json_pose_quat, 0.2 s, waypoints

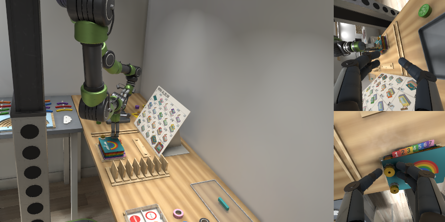R 288 186 872, 1 -2 -100, -13 -99 1, 30, tips 0 -24 145, 12 23 146, -12 23 146. L 399 434 950, -52 -69 -50, 24 45 -86, 40, tips 0 29 146, 12 -28 147, -12 -28 147. Base. Camera -83 -1160 1629, 41 82 -39, 91 -40 12
{"right": {"position": [0.288, 0.186, 0.872], "rotation": [0.008, 0.998, -0.064, 0.005], "gripper": 0.030, "thumb": [0.000, -0.024, 0.145], "index": [0.012, 0.023, 0.146], "middle": [-0.012, 0.023, 0.146]}, "left": {"position": [0.399, 0.434, 0.950], "rotation": [0.178, -0.243, -0.833, 0.465], "gripper": 0.040, "thumb": [0.000, 0.029, 0.146], "index": [0.012, -0.028, 0.147], "middle": [-0.012, -0.028, 0.147]}, "base": [0.000, 0.000, 0.000]}

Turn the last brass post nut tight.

{"right": {"position": [0.288, 0.187, 0.872], "rotation": [0.002, 0.979, 0.202, 0.002], "thumb": [0.000, -0.023, 0.145], "index": [0.012, 0.024, 0.146], "middle": [-0.012, 0.022, 0.146]}, "left": {"position": [0.400, 0.434, 0.950], "index": [0.012, -0.027, 0.147], "middle": [-0.012, -0.027, 0.146]}}
